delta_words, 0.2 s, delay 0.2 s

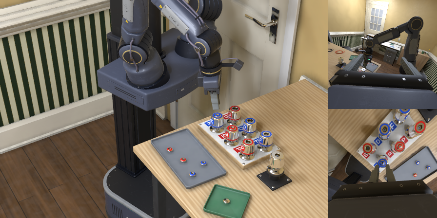R 151 1024 1430, 15 99 -2, -15 0 -99, 19. L 223 755 1709, -61 7 -79, -79 -13 60, 110. Camera 1145, -1 59 81, 100 2 0

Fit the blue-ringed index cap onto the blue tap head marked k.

R left 37 up 40 away 6 tipnear 2 tipright 15 open 61 L right 0 tipaway 0
